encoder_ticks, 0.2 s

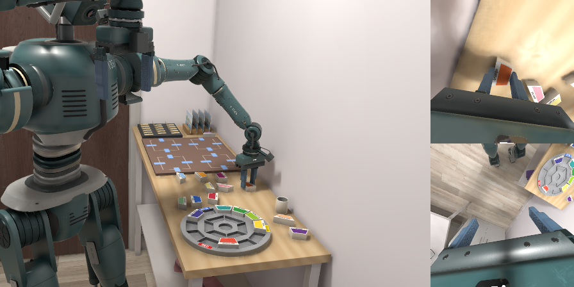R joints 137 33 -97 106 -47 98 -107, 336 -105 503, 0 0 -100, 0 100 0, 110. L joints 42 89 -90 73 -72 44 -45, 254 638 25, 0 -1 -100, -37 -93 1, 33. Torso joints 487. Base. Camera 940 -722 683, -50 81 -32, 83 55 7
3609,2428,939,3252,1512,3159,829,110,2522,3065,1024,2883,1227,2552,1533,33,487,0,0,2048

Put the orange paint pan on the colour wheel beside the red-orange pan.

3610,2429,940,3253,1513,3159,829,110,2527,3079,1031,2899,1218,2562,1541,28,487,0,0,2048
